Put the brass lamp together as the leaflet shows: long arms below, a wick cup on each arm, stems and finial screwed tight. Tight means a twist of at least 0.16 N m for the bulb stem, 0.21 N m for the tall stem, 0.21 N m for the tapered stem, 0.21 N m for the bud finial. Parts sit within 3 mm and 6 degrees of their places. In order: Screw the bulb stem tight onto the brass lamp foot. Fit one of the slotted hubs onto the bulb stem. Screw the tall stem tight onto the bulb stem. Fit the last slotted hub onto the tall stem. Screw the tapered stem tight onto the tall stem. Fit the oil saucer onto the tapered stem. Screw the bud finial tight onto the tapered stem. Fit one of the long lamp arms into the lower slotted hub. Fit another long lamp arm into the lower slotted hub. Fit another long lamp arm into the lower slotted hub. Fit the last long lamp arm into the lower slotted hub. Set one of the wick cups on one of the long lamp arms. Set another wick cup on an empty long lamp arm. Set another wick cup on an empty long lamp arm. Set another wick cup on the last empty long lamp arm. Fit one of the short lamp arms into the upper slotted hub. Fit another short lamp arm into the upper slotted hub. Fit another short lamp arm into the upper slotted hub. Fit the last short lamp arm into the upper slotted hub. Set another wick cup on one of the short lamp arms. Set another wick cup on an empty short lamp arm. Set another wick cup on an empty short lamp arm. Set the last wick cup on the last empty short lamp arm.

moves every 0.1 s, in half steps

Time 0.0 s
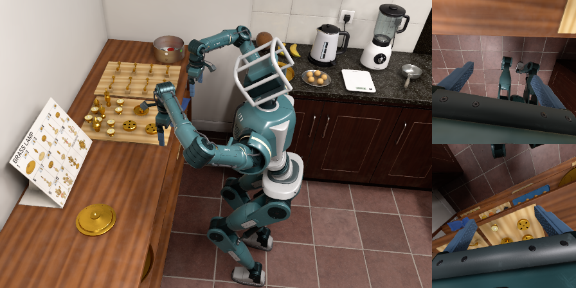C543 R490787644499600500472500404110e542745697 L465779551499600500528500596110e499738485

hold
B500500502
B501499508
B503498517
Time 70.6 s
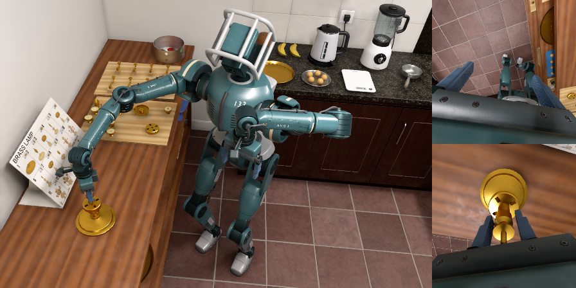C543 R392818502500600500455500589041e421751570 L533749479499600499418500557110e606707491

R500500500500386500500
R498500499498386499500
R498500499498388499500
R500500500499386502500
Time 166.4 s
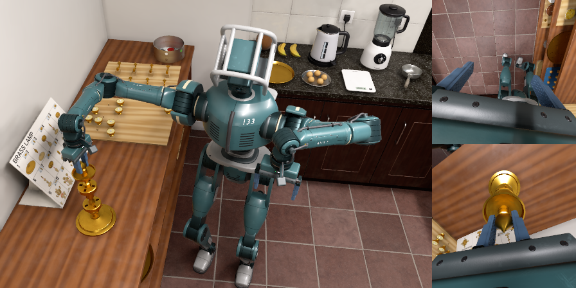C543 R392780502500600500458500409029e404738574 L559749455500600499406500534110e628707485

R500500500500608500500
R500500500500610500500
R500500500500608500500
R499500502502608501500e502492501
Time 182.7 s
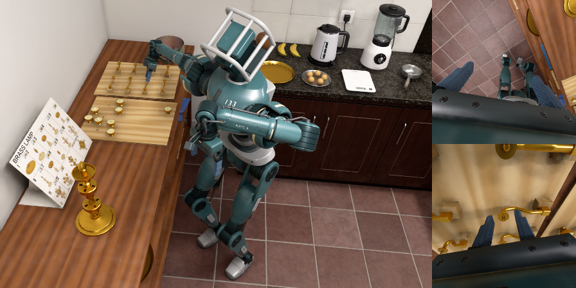C543 R415847744473596488520493402036e478785693 L504749484499600500435500576110e578707475

R500510500
hold
hold
hold
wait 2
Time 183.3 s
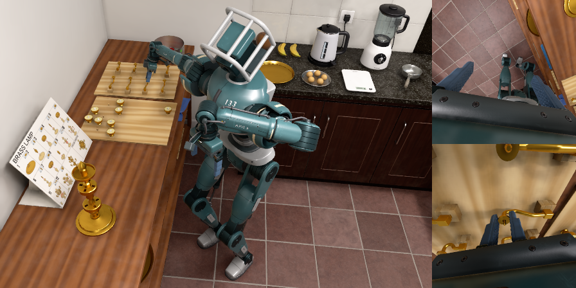C543 R415848744473596488520493402021e477786693 L504749484499600500435500576110e578707475

R500476500
R500452497500498500500
R501434483500488500500
R502430463498474499500e529492505
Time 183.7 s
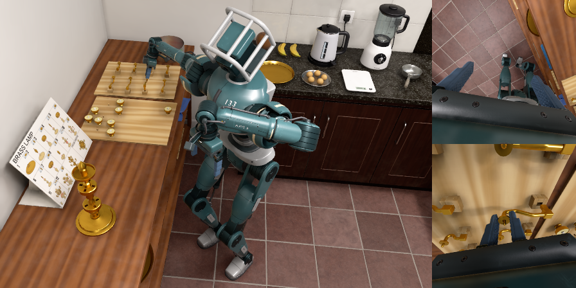C543 R415839743474596487523494403021e481784695 L504749484499600500435500576110e578707475

R503432426498448499500e533502503
R506438390500420500500e537506502
R510448372500404500500e536492506
R511454368497398500500e533454519
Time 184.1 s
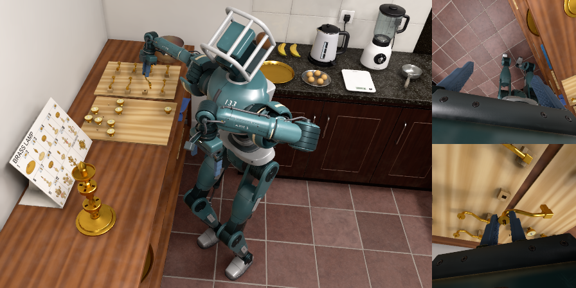C543 R416826723483596477569495427021e489783696 L504749484499600500435500576110e578707475

R512462364497396500500e526430526
R513466362497394500500e507424523
R513468362498392499500e486430517
R512472366498394499500e470452509
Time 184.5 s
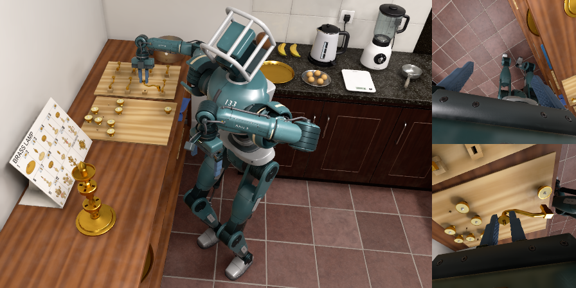C543 R419818694504596472600495497021e491768701 L504749484499600500435500576110e578707475

R512474366497394500500e455452505
R512474366497394500500
R511476368497394500500
R508478371496394499500e414484485
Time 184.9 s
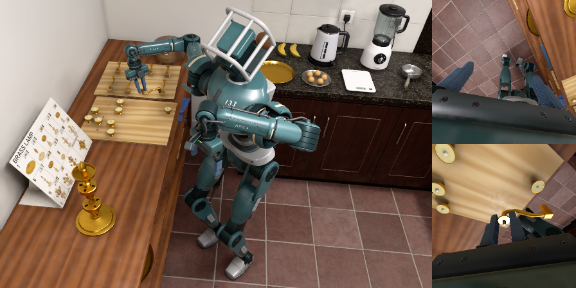C543 R421813666522596483573495568021e480760701 L504749484499600500435500576110e578707475

R507480370496394499500e402490475
R506480371497398500500e391484464
R507482373497398500500e385478452
R506486371497398500500e377480433
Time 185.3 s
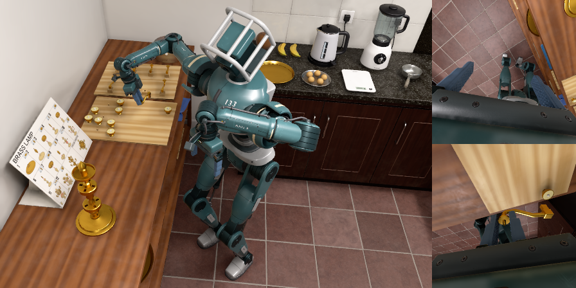C543 R423809638529596502503497600021e457757693 L504749484499600500435500576110e578707475

R503486372497400500500
R503488372498400499500
R498490371498402499500e393470381
R497494369497404500500e406466368
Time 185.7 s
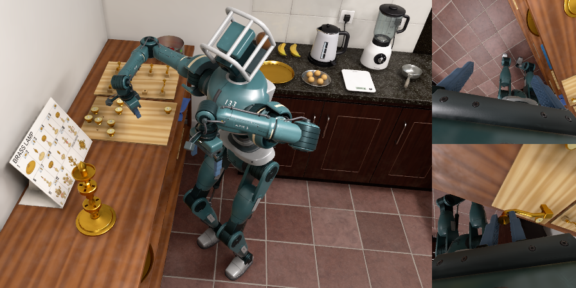C543 R423806614522596519441497581021e431751671 L504749484499600499435500576110e578707475

R494496370497404500500
R492498366496406499500
R491500364497410498500
R488504365498412499500e473486361
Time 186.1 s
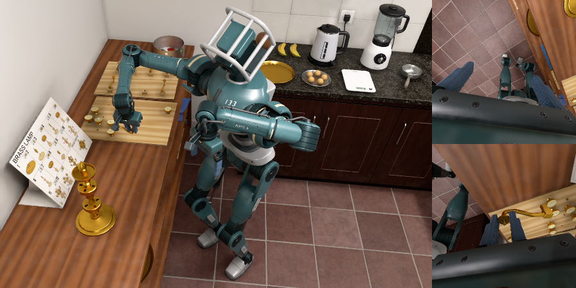C543 R422805581503596528401499514021e417747641 L504749484499600500435500576110e578707475

R485508365497414500500e488490365
R482510363497418500500e499496376
R483516361497422500500e509504379
R481522364497426500500e519506387
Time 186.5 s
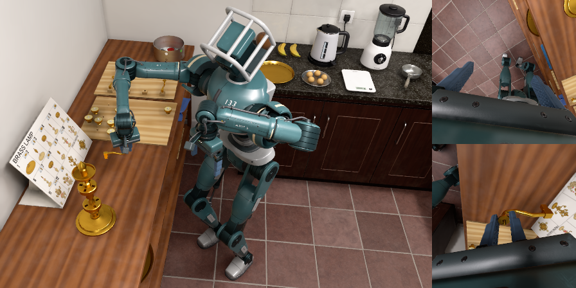C543 R419808552487596525412501453021e417746612 L504749484499600499435500576110e578707475

R481530370497432500500
R481534383497442500500
R485536413499462502500
R487532449498478503500
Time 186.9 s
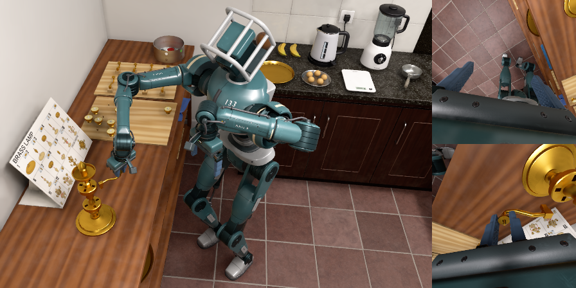C543 R416815527479596518439502421021e423750592 L504749483499600500435500576110e578707475

R490520477
hold
hold
hold
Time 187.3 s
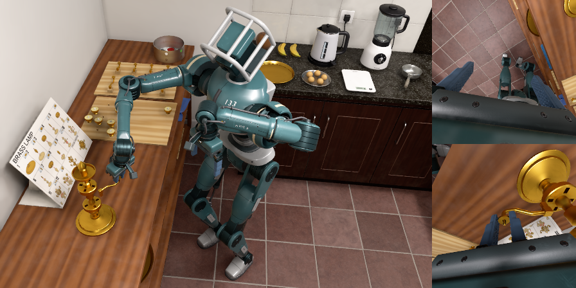C543 R415817524477596516442500418021e424751589 L504749484499600500435500576110e578707475

R488504486502500507500
R478508473506500512500
R483512476507502511500
R493514489
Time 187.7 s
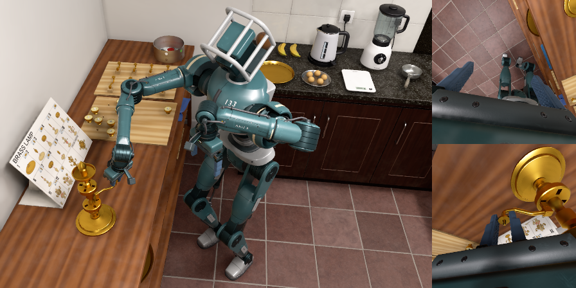C543 R413819520472594520442500419021e427752584 L504749483499600500435500576110e578707475

R497516498
R498514499
R500510500499500502500
hold
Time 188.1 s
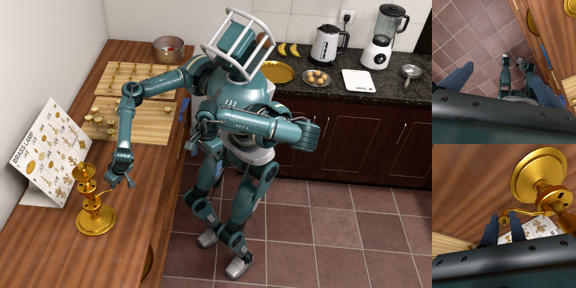C543 R412822520471594520442499419021e428754583 L504749484499600500435500576110e578707475

hold
hold
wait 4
R501510498
R500520500
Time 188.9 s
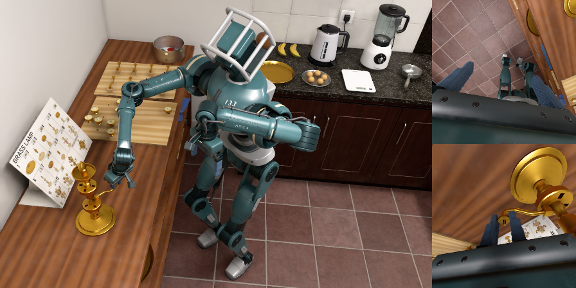C543 R412823520471594519442499419021e428754583 L504749484499600500435500576110e578707475

R500516500
R500504500500500500514
hold
hold
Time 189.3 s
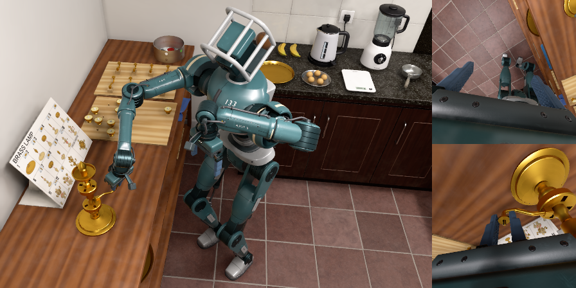C543 R412825520471594519441499419021e428755583 L504749484499600500435500576110e578707475

hold
hold
hold
R500496500
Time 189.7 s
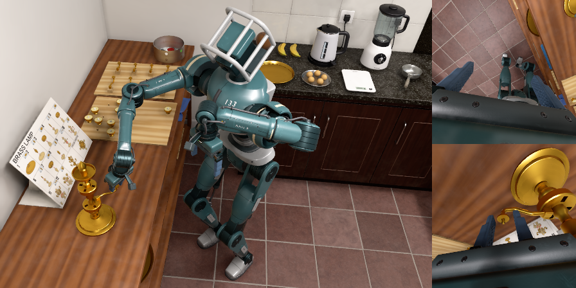C543 R412825520471594519442499419035e428755583 L504749484499600500435500576110e578707475

R500476500
R501454508498504499500
R504448547497520498500
R507454587495540493500
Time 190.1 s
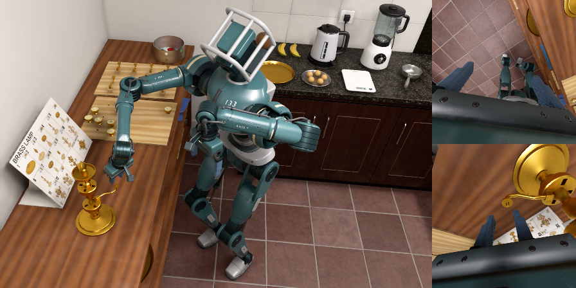C543 R413816527474594520434498425035e425751587 L504749483499600500435500576110e578707475

R512464617493556492500
R513472631491566493500
R514480636488574493500
R514482639488578493500
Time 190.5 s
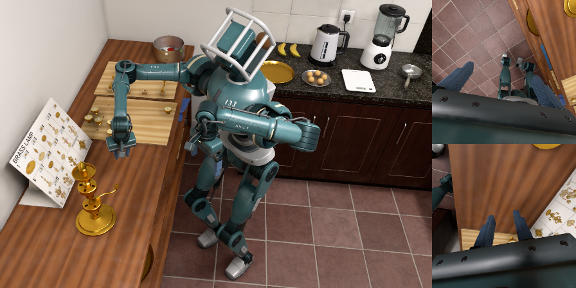C543 R416810554490597520406497466035e416748613 L504749484499600500435500576110e578707475

R514486639488582496500
R511488637487584497500
R508492637486588502500
R507492636486590504500
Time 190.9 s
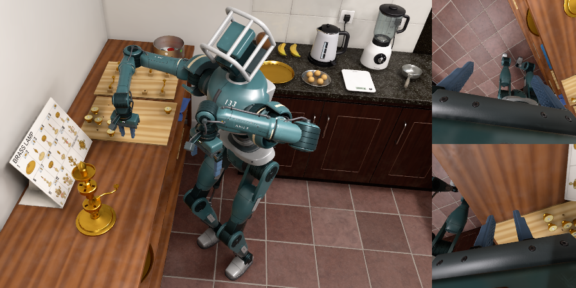C543 R417808580499599513402497519035e419749648 L504749484499600500435500576110e578707475

R505494635488592506500
R502496635488594508500
R501498636490596510500
R498500637493596512504
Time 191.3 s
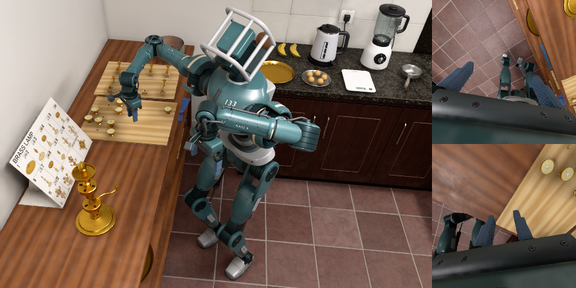C543 R418807612498600502444497583035e439753680 L504749484499600500435500576110e578707475

R498502637496598515500e632528598
R498502640498600516500e639532583
R500504641500598516500e633528561
R503506643505600517500e624520540
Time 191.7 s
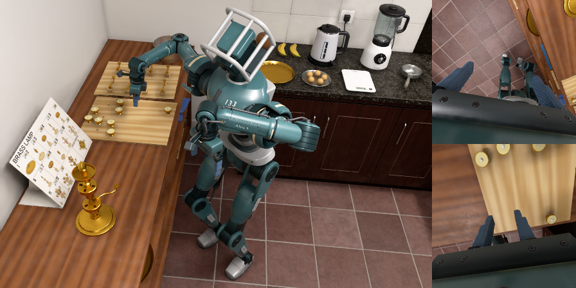C543 R418808643489599505515496599039e468759698 L504749484499600500435500576110e578707475

R506508643509600515500e611514527
R509510643510600513500e593508515
R513512644511602512500e578504508
R517514642514602508500
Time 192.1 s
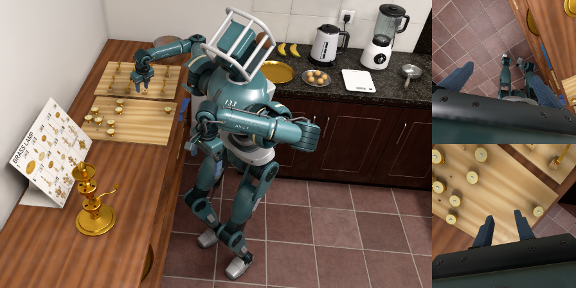C543 R421810673489597521579495561039e489761702 L504749484499600500435500576110e578707475

R524516642516604505500e543476504
R529520643517606504500
R533522639517606501500e509466502
R536528634517606498500
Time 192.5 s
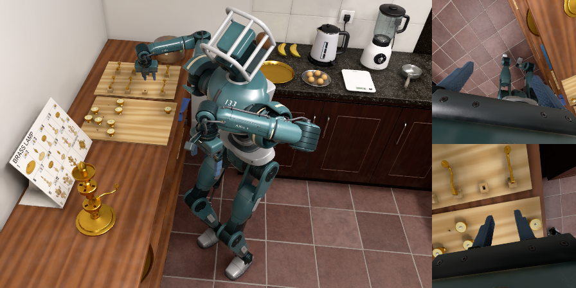C543 R428815703510594533599494486039e495756702 L504749484499600500435500576110e578707475

R542534631515608494500e479478501
R542538623513606493500e464486500
R540542614512598492500e456504498
R537546601510590490500e447522496 Le500504500
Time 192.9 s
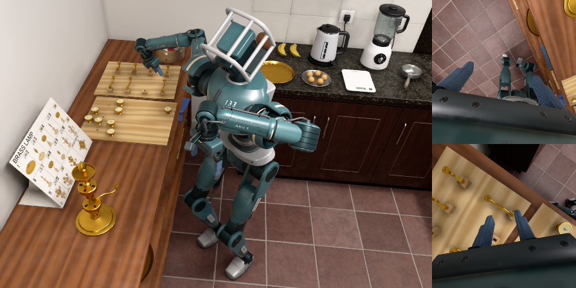C543 R437823729538590522561493421039e489754702 L504749484499600500435500576110e578708475

R529550585506576492500e442532492
R522552572503564493500e434534486
R514550550504544495500e439534487
R505544529502526497500e453534485
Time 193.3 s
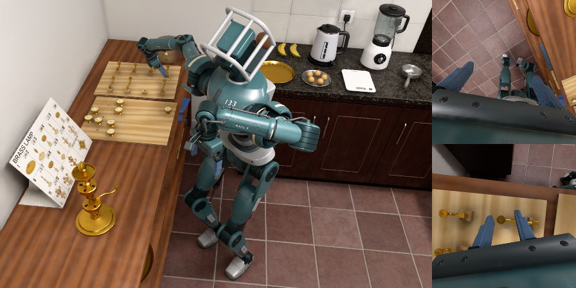C543 R442834742549587505523493403039e476761700 L504749484499600500435500576110e578707475

R500528513
R498512506502502501500
hold
hold
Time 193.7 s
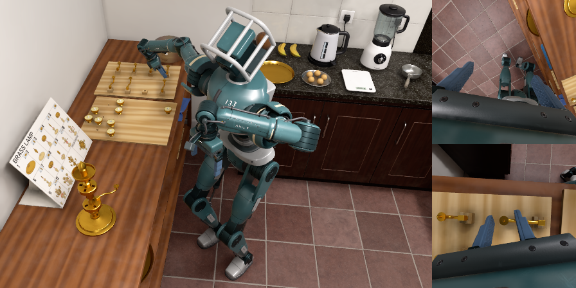C543 R442836743549587505520494402039e473764699 L504749484499600500435500576110e578707475

hold
hold
R496524502
R495548503498500499500
R495550503
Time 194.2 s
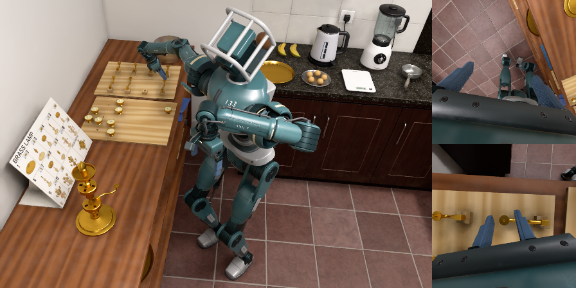C543 R442840743549587505520494402039e469767697 L504749484499600500435500576110e578707475

R496540502500500500461e484532485
R500524500e496524492
Re502514497
R502502501
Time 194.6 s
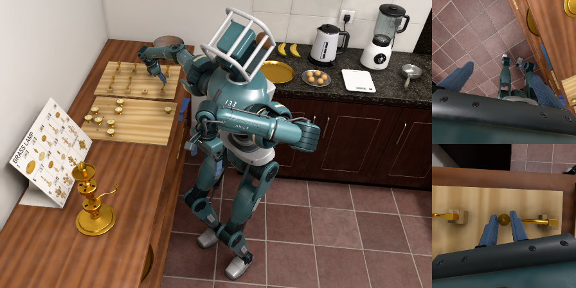C543 R441847744549587504520493402022e467772695 L504749484499600500435500576110e578707475

hold
hold
hold
hold
R500480500
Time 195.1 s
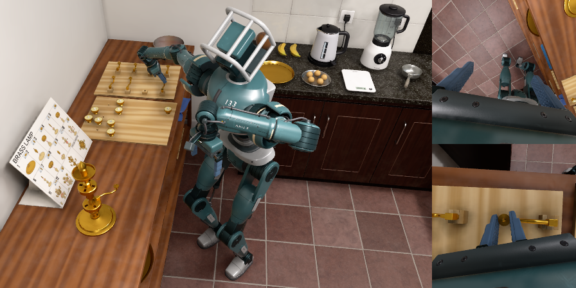C543 R441847744549587504520493402021e467773695 L504749484499600500435500576110e578707475

R498458499
R493450489500498500500
R483456476500496500500
R463468444500490500500
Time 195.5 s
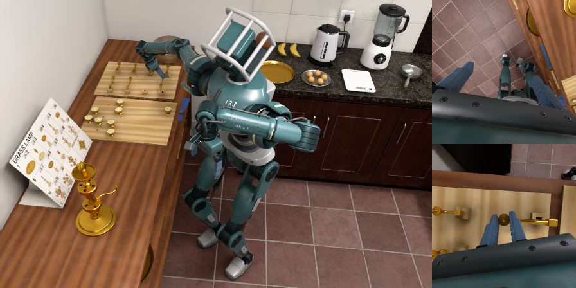C543 R439837740549587506523494403021e471766698 L504749484499600500435500576110e578707475

R442478413498484499500e503488502
R432484389498476499500e491494498
R430488383498472499500e482496493
R430490380500468500500
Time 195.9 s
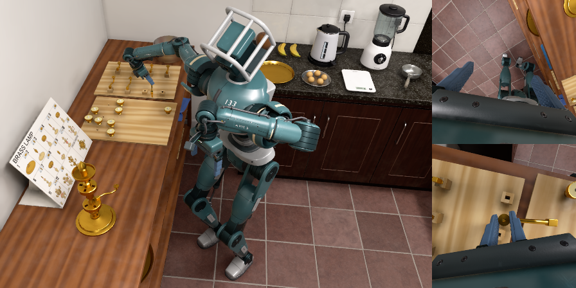C543 R424834717547587515540494409021e470764698 L504749484499600500435500576110e578707475

R433490379499466502500e454480487
R439486377497462500500
R443486375498458499500
R449484375500454500500
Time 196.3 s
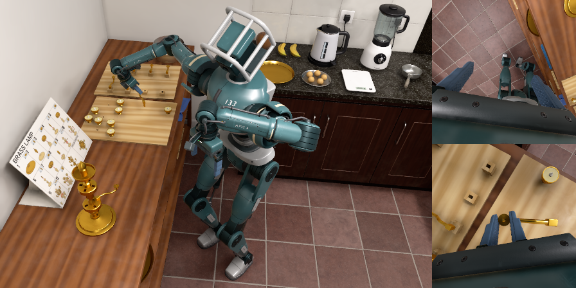C543 R411831691540587529566494425021e459759694 L504749484499600500435500576110e578707475

R455482374500450500500
R462480372500446500500
R467478371498444499500
R471476369497440500500
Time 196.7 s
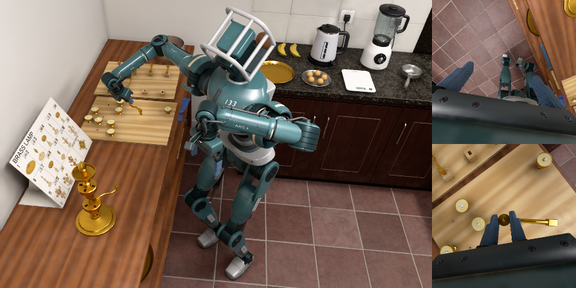C543 R403827663525587543590495457021e446756686 L504749484499600500435500576110e578707475

R477474369499436502500
R484474367500434500500
R491472364500432500500
R496472364499430502500e443476427 Le502500501
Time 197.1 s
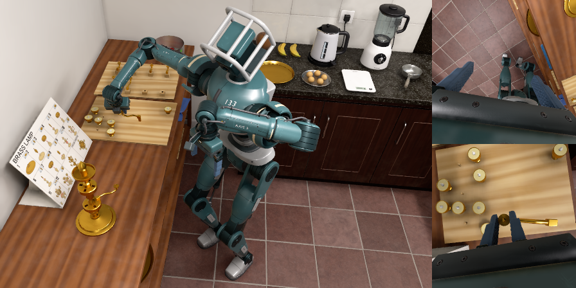C543 R400821634500587550600496507021e433753673 L504749484499600500435500576110e578707475

R499474364499430502500
R502474363499430502500
R507476363498430499500
R512476361498428499500
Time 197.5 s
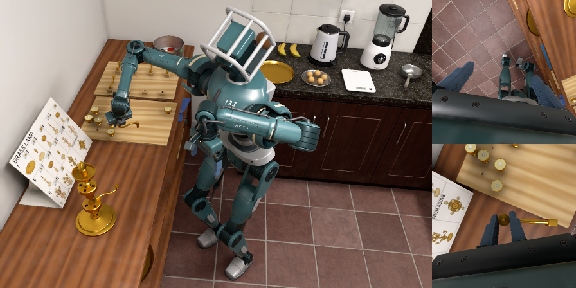C543 R400815604475587543583496556021e422748655 L504749484499600500435500576110e578707475

R516478359497428500500e471474402
R518480359499430502500e477472400
R518480359499432502500e485478401
R520482357497432500500e491486408
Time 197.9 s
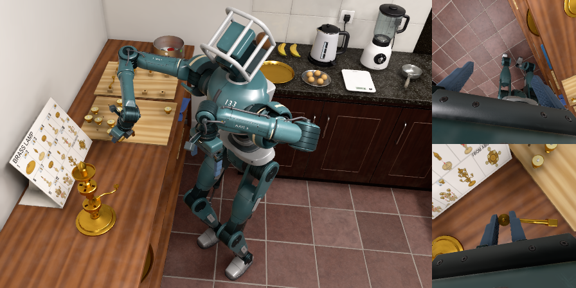C543 R404811573456587524543497590021e417743634 L504749484499600500435500576110e578707476

R521484358497432500500e497488413
R522488357497434500500e503490413
R524490355497434500500e509492412
R522492354497436500500e512496418
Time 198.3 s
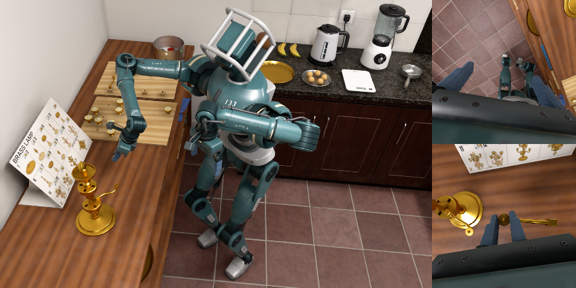C543 R409808542450587499495498600021e417740614 L504749484499600500435500576110e578707475

R521496355498436499500e517504418
R519500354497438498500e519510425
R518502353496438499500e523516423
R517508354496440499500e528522420
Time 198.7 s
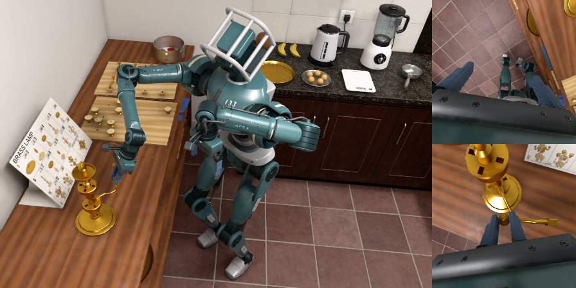C543 R414809510457587477451499587021e422742597 L504749484499600500435500576110e578707476

R512512356497442500500
R507520363497446500500
R504528373496452499500
R498534409497466500500
